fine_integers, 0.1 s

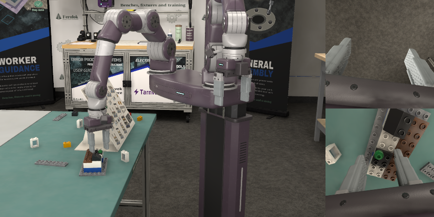R 434 -64 837, -1 1 -100, 100 0 -1, 48. L 220 419 1089, 0 0 -100, -100 2 0, 94. Base. Camera 1060 1276 1360, -55 -80 -25, -82 57 0
43431,-6397,83708,-22174,-22139,0,4826,21952,41922,108871,-21933,22410,-5,9400,0,0,0

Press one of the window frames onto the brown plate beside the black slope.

43436,-6438,83924,-22178,-22145,-31,4827,21951,41906,108864,-21936,22412,0,9400,6,-4,0
